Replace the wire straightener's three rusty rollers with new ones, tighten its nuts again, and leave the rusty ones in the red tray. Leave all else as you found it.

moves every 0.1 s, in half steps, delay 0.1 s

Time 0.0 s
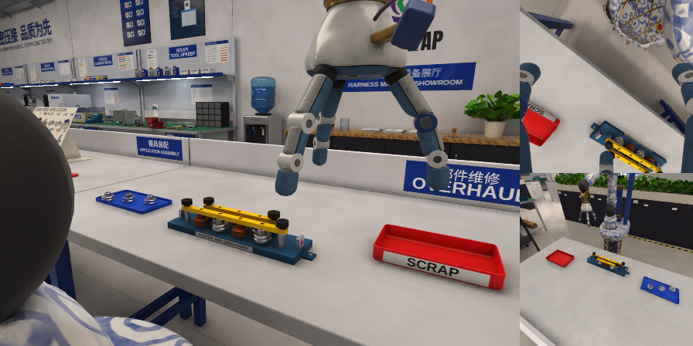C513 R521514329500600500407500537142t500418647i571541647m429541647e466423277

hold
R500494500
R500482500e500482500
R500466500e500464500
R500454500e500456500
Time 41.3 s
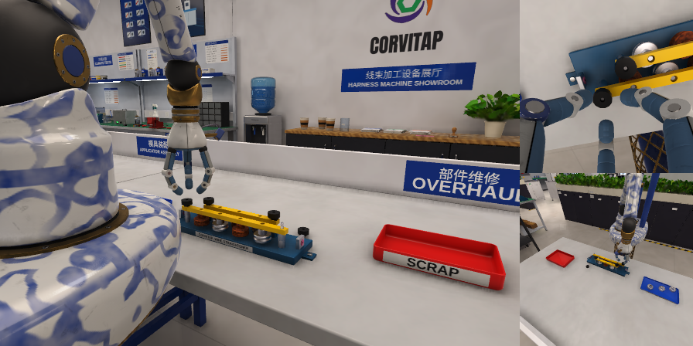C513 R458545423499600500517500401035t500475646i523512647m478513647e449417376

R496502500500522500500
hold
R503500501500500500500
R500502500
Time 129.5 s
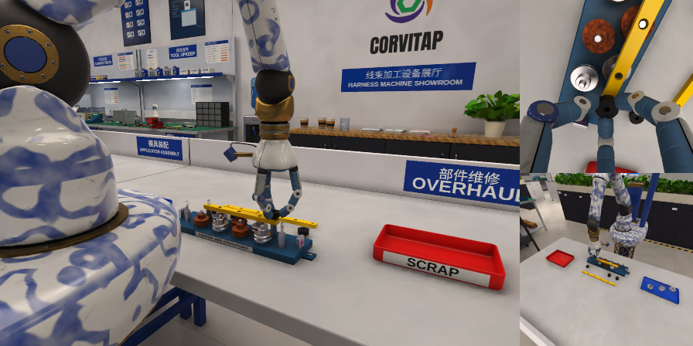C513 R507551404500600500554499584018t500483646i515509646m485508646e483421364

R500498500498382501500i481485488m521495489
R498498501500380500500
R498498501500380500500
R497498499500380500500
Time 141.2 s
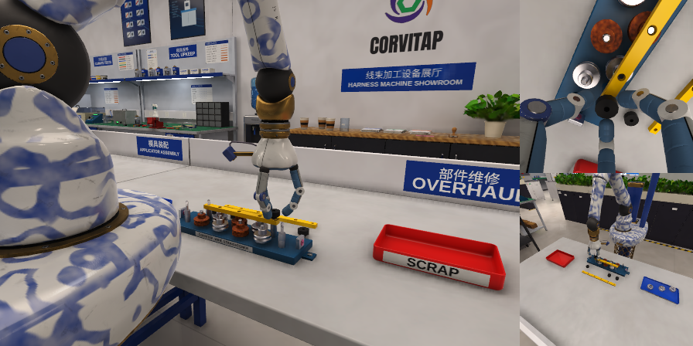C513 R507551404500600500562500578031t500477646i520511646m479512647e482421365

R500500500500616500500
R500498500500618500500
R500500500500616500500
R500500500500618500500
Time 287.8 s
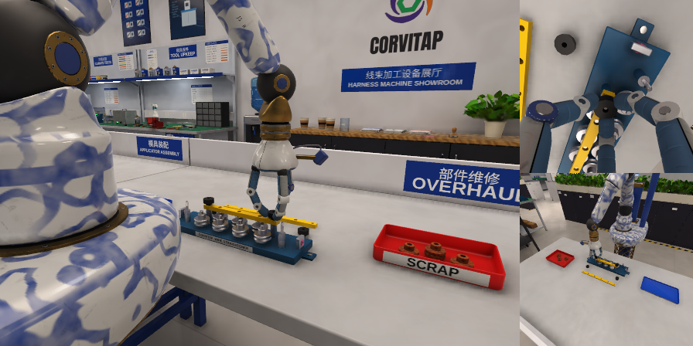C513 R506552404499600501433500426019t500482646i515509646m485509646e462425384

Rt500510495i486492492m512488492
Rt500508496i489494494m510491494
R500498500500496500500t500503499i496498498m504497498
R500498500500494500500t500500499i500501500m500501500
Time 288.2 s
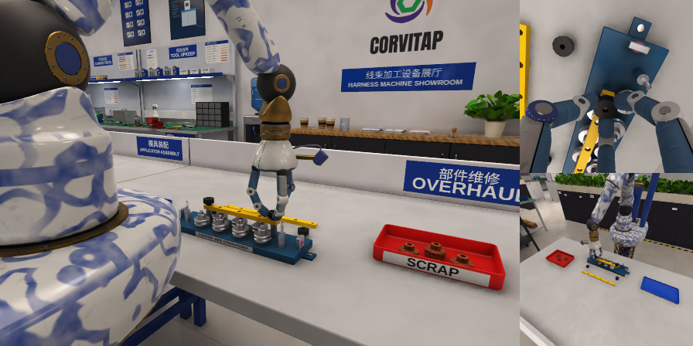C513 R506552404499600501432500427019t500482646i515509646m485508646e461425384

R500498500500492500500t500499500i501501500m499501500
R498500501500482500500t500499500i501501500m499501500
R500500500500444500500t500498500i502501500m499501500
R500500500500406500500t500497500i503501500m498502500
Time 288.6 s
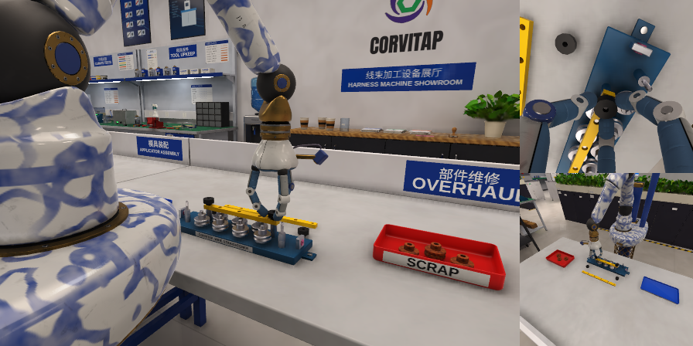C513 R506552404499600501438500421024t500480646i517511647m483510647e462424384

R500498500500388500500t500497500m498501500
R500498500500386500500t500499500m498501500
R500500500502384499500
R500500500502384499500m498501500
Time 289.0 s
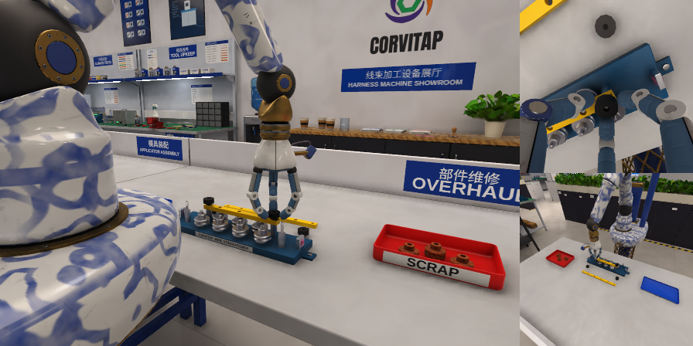C513 R506552404499600500511500401029t500477647i519512647m481511647e467423379

R499500498500386500500t500499500e531494471
R500498500500384500500i501500500m499500500
R503498501500384500500
R500500500500386500500
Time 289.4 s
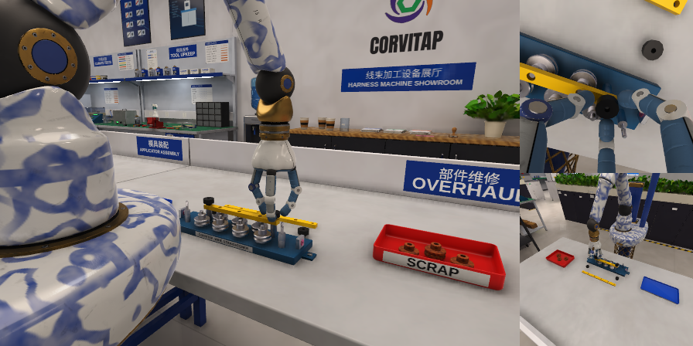C513 R506552404500600501584501445031t500477647i520512647m480512647e473421373

R500500500500386500500
R500500500500386500500
R500500500500384500500
R499500498500384500500
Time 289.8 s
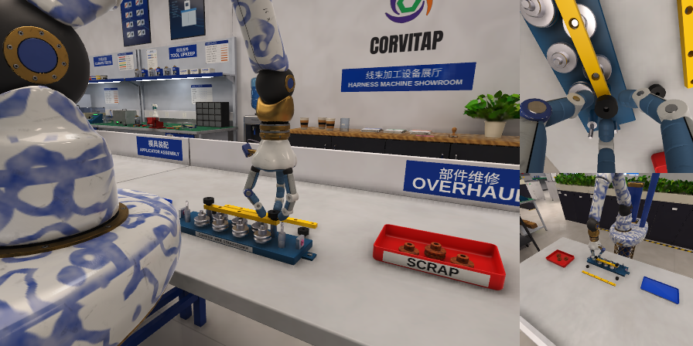C513 R506552404500600501596500528031t500476647i520512647m479512647e479421369

R499498498500384500500
R500498500500384500500
R500500500500384500500
R502500499500384500500
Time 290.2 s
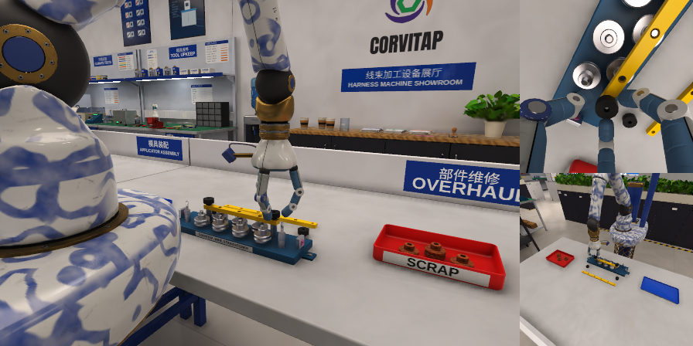C513 R506551404500600501540499592031t500476647i520512647m479512647e484421363

R500500500500384500500
R500500500500386500500
R500500500500384500500e533514470
R500500500500384500500
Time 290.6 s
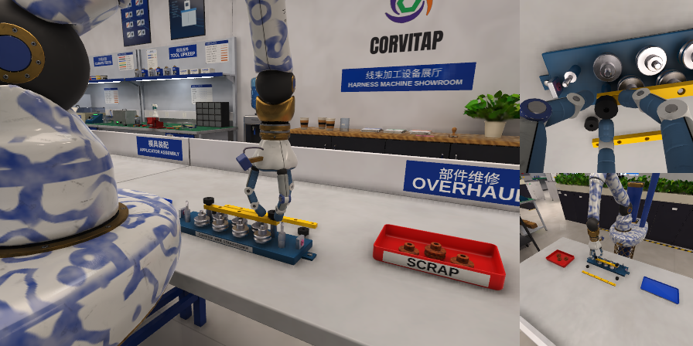C513 R507551404500600501456499590031t500476647i520512647m479512647e490423358

R500500500500384500500
R500500500500386500500
R500500500500384500500
R500500500502382499500
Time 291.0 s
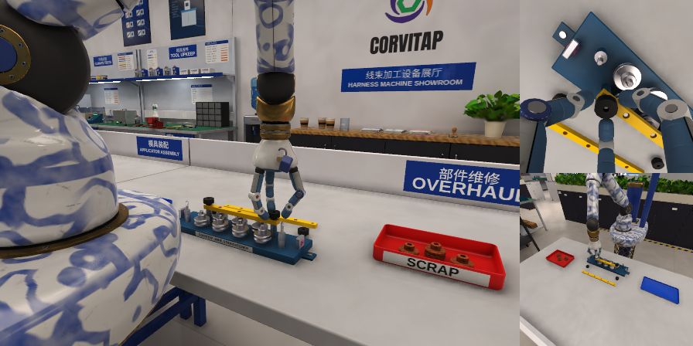C513 R507551404499600500403499524031t500476647i520512647m479512647e497426352

R500500500502384499500
R499500498500384500500
R500500500500386500500e534528471
R500500500500392500500
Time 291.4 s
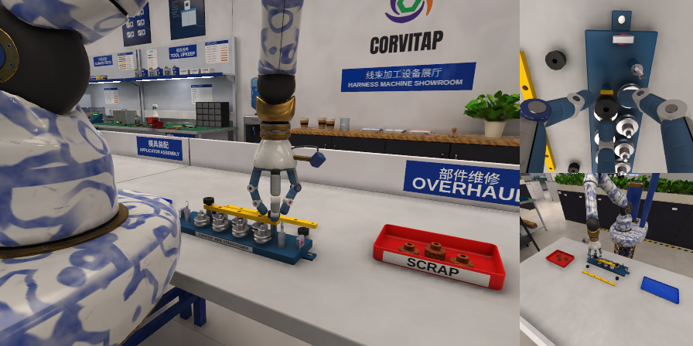C513 R507551404500600500419500441031t500476647i520512647m479512647e503431346

R500500500500432500500
hold
hold
hold
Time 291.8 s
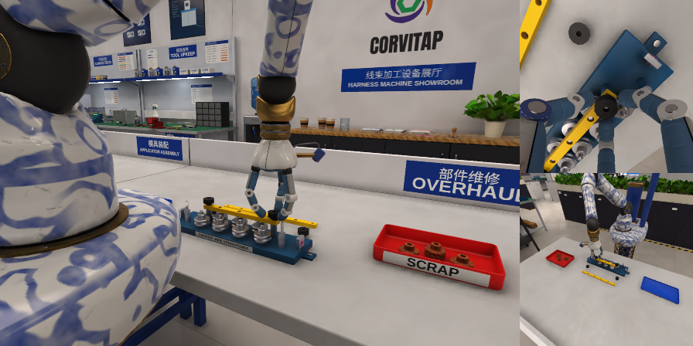C513 R507551404500600500460500408031t500476647i520512647m479512647e508435342

R500500500500498500500t500503500i497498500m503498500
R500500500500496500500t500505500i495497500m505497500
Ri495497500
R500500500500504500500t500505500i494497500m505497500
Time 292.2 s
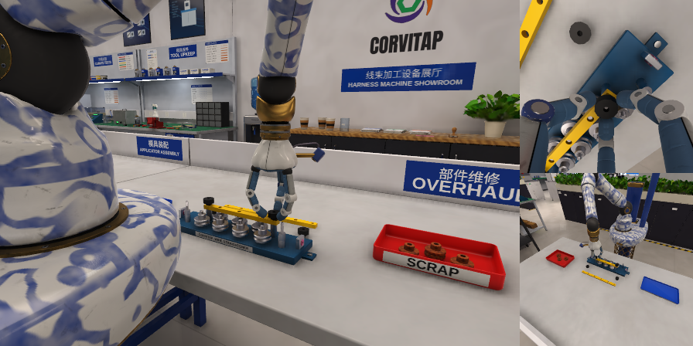C513 R507551404500600500461500408025t500479647i518510647m482510647e508435342

R500500500500506500500t500501500i494497500m501500500
R500500500500514500500t500506498i492496496m508496496
R500500500500552500500t500512494i485491490m515491491
R500500500500594500500t500515493i482490488m518489489
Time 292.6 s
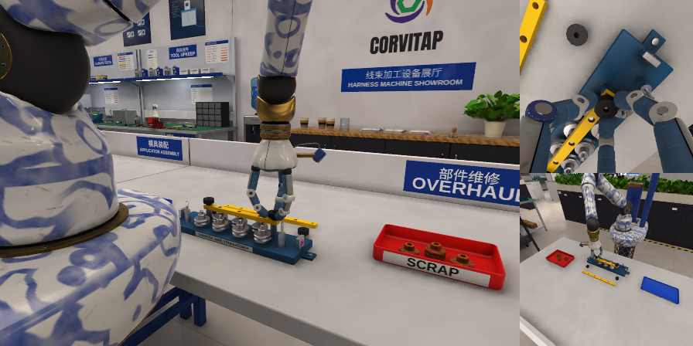C513 R507551404500600500451500413021t500481647i515508648m484509647e507434342

R500500500500614500500t500512494i484492490m515490491
R500498500500616500500t500513494i482492490m516490491
R500498500500616500500t500514493i480491488m518488489e472480523
R500498500500616500500t500515492i479490487m519488488
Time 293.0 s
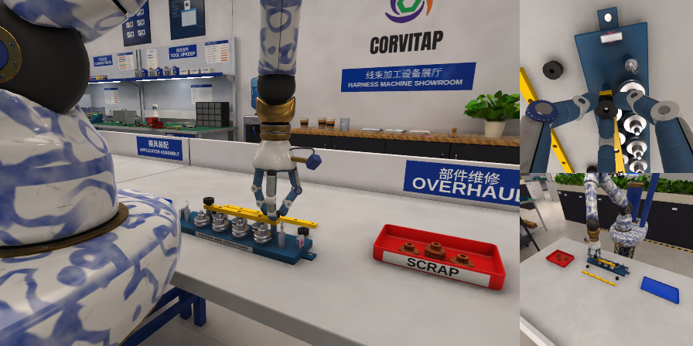C513 R507552404500600501403500478019t500482646i515508646m485509646e501429348

R500498500500616500500
R500498500500618500500i480490488
R500498500500618500500
R500498500498616501500
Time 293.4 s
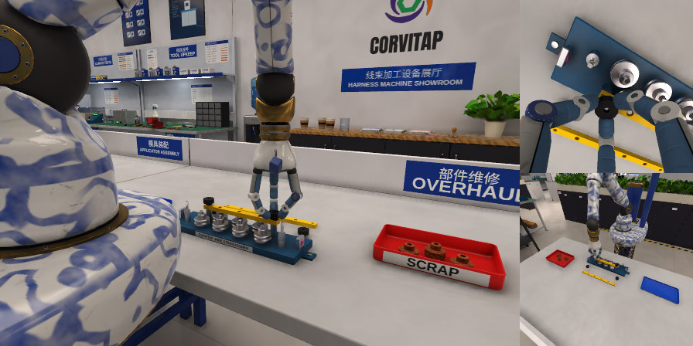C513 R507552404500600501420499560019t500482646i515508646m485509646e495425354

R500498500498618501500
R500498500500616500500
R500498500500618500500
R500498500500616500500
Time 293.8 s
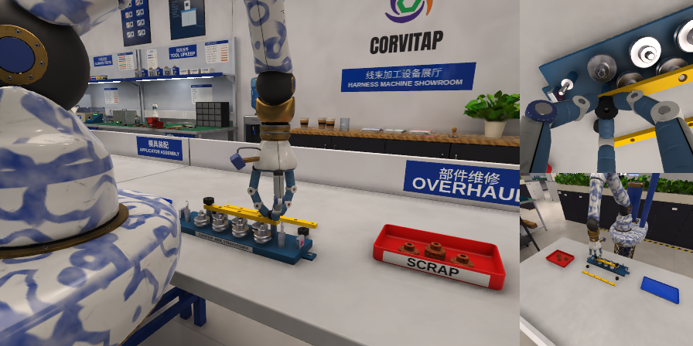C513 R507552404500600500496500600019t500482646i515508646m485509646e488423360

R500498500500616500500
R500498500500616500500
R500498500500616500500
R500498500500618500500
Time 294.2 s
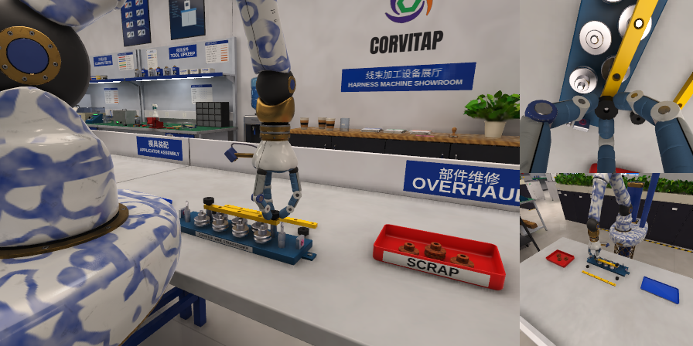C513 R506552404500600500575500567019t500482646i515508646m485509646e482422365

R502498499500616500500e480498517
R500498500500616500500
R500498500500618500500
R499498498500616500500
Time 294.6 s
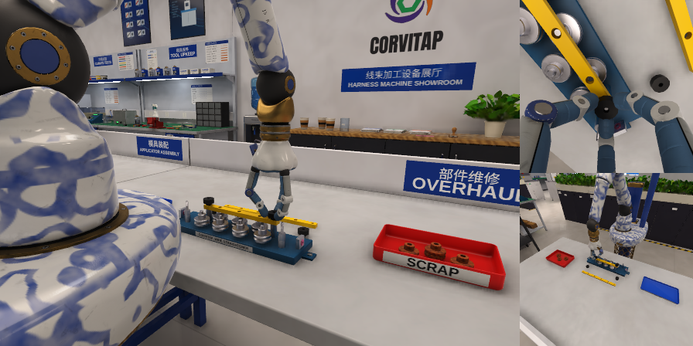C513 R506552404499600501599501486019t500482646i515508646m485509646e477421370

R499498498500616500500
R500498500500618500500
R500498500500616500500
R500498500500618500500i479491488m518487489
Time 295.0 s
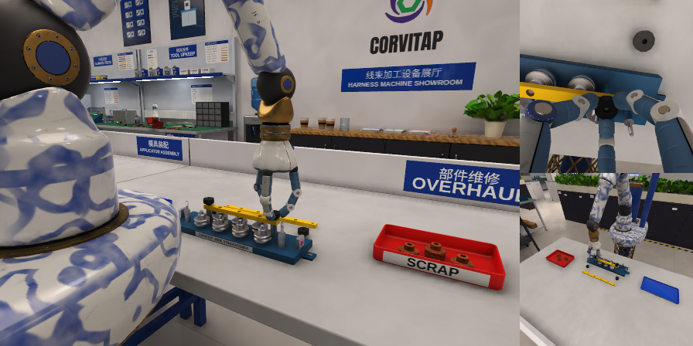C513 R506552404499600501552501415019t500482646i515507646m485509646e471422375

R499498498500618500500
R499498498500616500500t500514493i477494487m517484488
R500498500500616500500t500513494i479496489m514485490
R500498500500608500500t500511495i480499491m511485492e475508521
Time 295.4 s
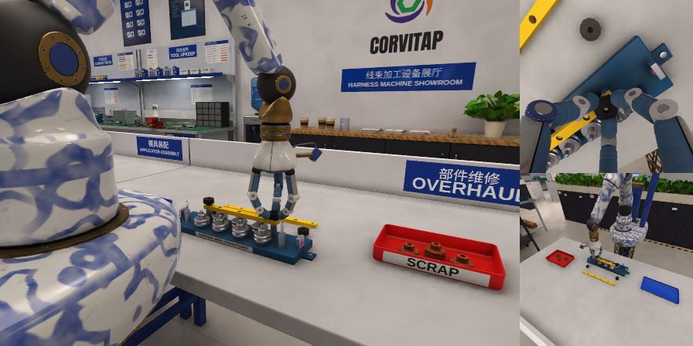C513 R506552404499600501467501406018t500483645i516504646m487511646e465423381

R500498500500568500500t500510496i480501492m510484493
R500498500500526500500t500511495i478501491m511481491
Rt500513494i476501489m512478489
R498498501t500514493i475501488m513477487
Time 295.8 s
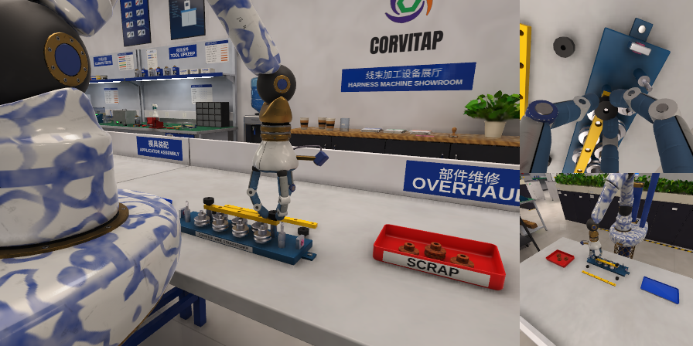C513 R507552404499600501432500426018t500483646i516503646m487513646e462425384

Rt500511495i481498491m513485491
R498498501500498500500t500503499i493500498m504494498
Rt500499500i501500500m499500500
Rt500498500i501501500m498500500
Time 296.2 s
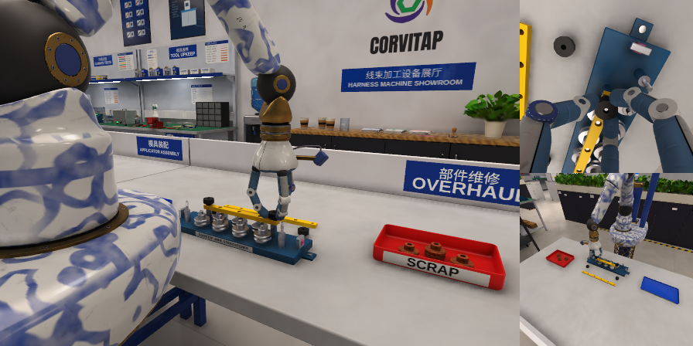C513 R507552404499600501433500426020t500482646i517503646m488514646e462425384

R499498498500502500500t500498500i501502500m498500500
Rt500498500i501502500m497501500
R500498500500498500500t500497500i502503500m497501500
R500484500498498501500i502502499
